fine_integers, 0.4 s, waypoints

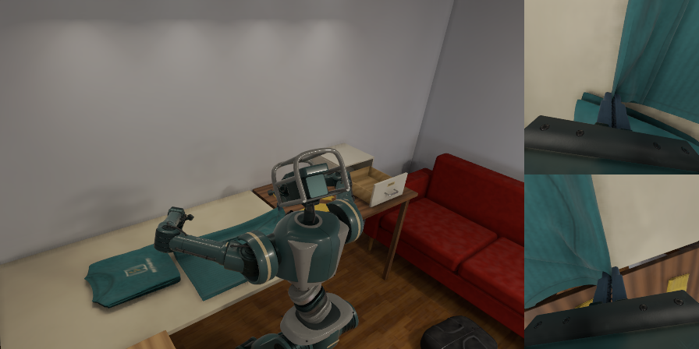R 588 -319 842, 26 0 -97, 97 -1 26, 4. L 590 304 843, 27 0 -96, -96 -1 -27, 4. Base. Camera -741 773 1944, 72 -52 -46, -57 -82 5
58813,-31938,84164,20910,20710,2727,401,58969,30360,84263,-20826,20692,-2848,357,0,0,0

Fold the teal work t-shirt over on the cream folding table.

59440,-32050,83657,20903,20705,2730,180,59674,30297,83760,-20820,20688,-2850,0,-21,0,0
